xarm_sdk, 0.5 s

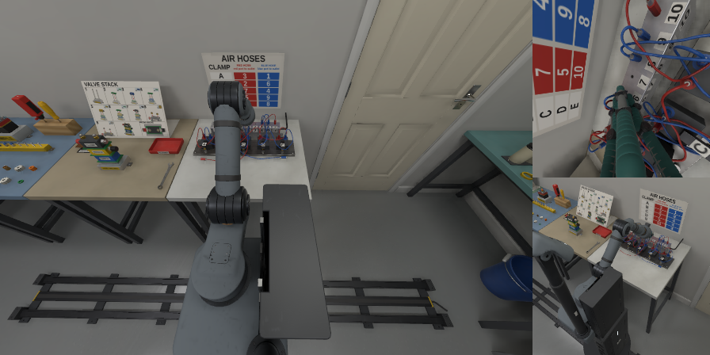R 51 -773 957, 0 -73 -69, -87 34 -36, 15. Base. Head -89 52. Camera -59 95 1548, 1 -62 -79, -100 -1 0
arm.set_servo_cartesian([50.9, -773.5, 956.8, -152.3, -39.0, -129.9])
arm.set_gripper_position(97)
base.move(0.0, 0.0, 0.0)
head.move(-89.4, 52.0)

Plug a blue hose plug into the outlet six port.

arm.set_servo_cartesian([50.9, -772.1, 939.9, -152.5, -38.6, -129.8])
arm.set_gripper_position(0)
base.move(-0.1, 0.0, 0.0)
head.move(-89.3, 52.0)
